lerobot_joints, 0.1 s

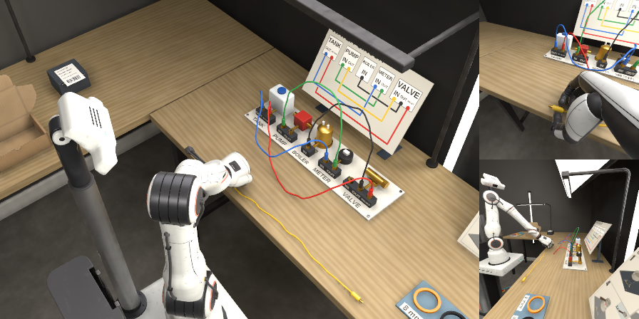R joints -45 -2 142 -122 7 166, 398 379 -2, -7 45 -89, 99 11 -3, 9, tips 24 45 155, 25 88 156, 8 61 105, -14 57 94, -30 55 84. Torso joints 429. Base. Camera -172 -608 1373, 36 55 -75, 81 -58 -3
{"j1.pos": -45.4, "j2.pos": -1.9, "j3.pos": 141.7, "j4.pos": -122.3, "j5.pos": 6.5, "j6.pos": 165.8, "grip.pos": 6, "thumb_x.pos": 24.4, "thumb_y.pos": 44.8, "thumb_z.pos": 154.5, "index_x.pos": 25.1, "index_y.pos": 88.2, "index_z.pos": 156.3, "middle_x.pos": 8.4, "middle_y.pos": 61.2, "middle_z.pos": 105.0, "ring_x.pos": -14.0, "ring_y.pos": 56.9, "ring_z.pos": 93.7, "little_x.pos": -30.0, "little_y.pos": 54.9, "little_z.pos": 84.5, "t1.pos": 428.8, "forward.pos": 0.0, "left.pos": 0.0, "turn_left.pos": 0.0}

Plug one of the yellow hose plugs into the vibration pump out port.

{"j1.pos": -45.3, "j2.pos": -1.8, "j3.pos": 141.8, "j4.pos": -124.6, "j5.pos": 6.5, "j6.pos": 168.1, "grip.pos": 1, "thumb_x.pos": 24.4, "thumb_y.pos": 49.8, "thumb_z.pos": 154.5, "index_x.pos": 25.1, "index_y.pos": 83.2, "index_z.pos": 156.3, "middle_x.pos": 8.3, "middle_y.pos": 61.4, "middle_z.pos": 105.4, "ring_x.pos": -14.1, "ring_y.pos": 56.9, "ring_z.pos": 93.8, "little_x.pos": -30.1, "little_y.pos": 55.2, "little_z.pos": 83.6, "t1.pos": 428.6, "forward.pos": -0.1, "left.pos": 0.0, "turn_left.pos": 0.0}
